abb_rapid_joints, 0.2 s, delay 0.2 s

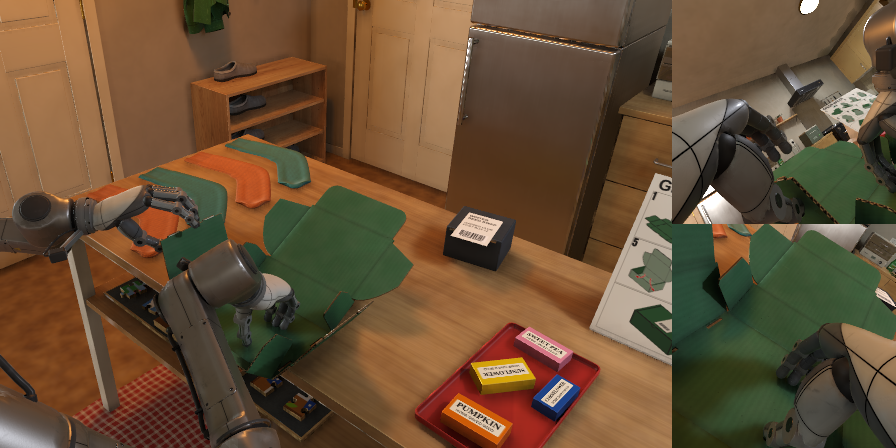R joints 34 23 -50 112 13 -85 63, 604 -26 20, 0 15 -99, 100 8 1, 52, tips 13 17 134, 25 84 135, 7 85 135, -11 85 131. L joints 16 56 -39 113 -67 -7 120, 586 150 147, 62 -49 -61, -48 39 -79, 52, tips 13 -17 134, 25 -85 135, 6 -85 135, -11 -86 131. Torso joints 736. Base. Camera 65 -634 700, 67 55 -50, 65 -76 3
T_ROB_R: MoveAbsJ [34.0,23.1,-49.8,111.6,13.4,-84.7,63.3], vmax, fine, tool0;
T_ROB_R: g_MoveTo 51.7;
T_ROB_R: Set_thumb [13.0,16.8,134.0];
T_ROB_R: Set_index [25.0,84.5,135.5];
T_ROB_R: Set_middle [6.5,84.9,135.2];
T_ROB_R: Set_ring [-11.1,85.3,131.2];
T_ROB_L: MoveAbsJ [16.2,56.5,-38.6,112.5,-67.3,-6.6,120.3], vmax, fine, tool0;
T_ROB_L: g_MoveTo 51.7;
T_ROB_L: Set_thumb [13.0,-16.8,134.0];
T_ROB_L: Set_index [25.3,-84.6,135.5];
T_ROB_L: Set_middle [6.2,-84.8,135.1];
T_ROB_L: Set_ring [-11.0,-85.6,131.4];
Set_torso [735.8];
Set_base [0.0,0.0,0.0];

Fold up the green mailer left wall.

T_ROB_R: MoveAbsJ [33.8,23.1,-49.7,110.7,14.4,-84.3,63.1], vmax, fine, tool0;
T_ROB_R: g_MoveTo 57.3;
T_ROB_R: Set_thumb [13.3,16.8,133.9];
T_ROB_R: Set_middle [6.4,94.1,138.2];
T_ROB_L: MoveAbsJ [23.0,49.4,-37.3,106.5,-64.3,11.4,116.9], vmax, fine, tool0;
T_ROB_L: g_MoveTo 48.8;
T_ROB_L: Set_thumb [13.0,-19.8,134.0];
T_ROB_L: Set_index [25.5,-84.0,135.6];
T_ROB_L: Set_middle [6.2,-84.8,135.2];
T_ROB_L: Set_ring [-11.0,-85.7,131.4];
